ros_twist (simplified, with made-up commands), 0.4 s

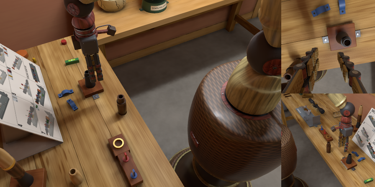R 487 -291 992, 0 0 -100, 0 -100 0, 43. Camera 521 362 1632, -19 -60 -77, -95 32 -1

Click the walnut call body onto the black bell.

twist: {linear: {x: -0.104, y: 0.189, z: -0.006}, angular: {x: 0.00, y: 0.00, z: 0.00}}
gripper: {position: 0.048}
